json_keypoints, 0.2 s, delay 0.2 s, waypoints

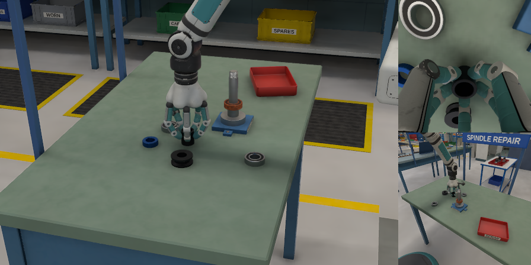R 647 15 33, 0 0 -100, -86 52 0, 28, tips 0 -22 145, 20 -7 145, 13 18 146, -13 18 146, -21 -7 146. Base. Camera 91 1225 724, 35 -81 -46, -92 -39 -2
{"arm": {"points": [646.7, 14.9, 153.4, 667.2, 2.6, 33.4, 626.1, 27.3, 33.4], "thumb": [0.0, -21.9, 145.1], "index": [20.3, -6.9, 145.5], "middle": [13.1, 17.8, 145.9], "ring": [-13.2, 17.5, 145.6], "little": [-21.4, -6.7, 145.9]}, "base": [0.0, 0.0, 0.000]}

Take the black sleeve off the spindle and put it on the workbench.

{"arm": {"points": [647.1, 14.7, 151.8, 669.7, 1.4, 31.8, 625.0, 28.3, 31.8], "thumb": [0.0, -25.1, 144.8], "index": [23.2, -7.7, 145.5], "middle": [14.6, 20.2, 145.9], "ring": [-14.8, 20.0, 145.5], "little": [-23.9, -7.8, 145.9]}, "base": [-0.6, 0.6, 0.000]}
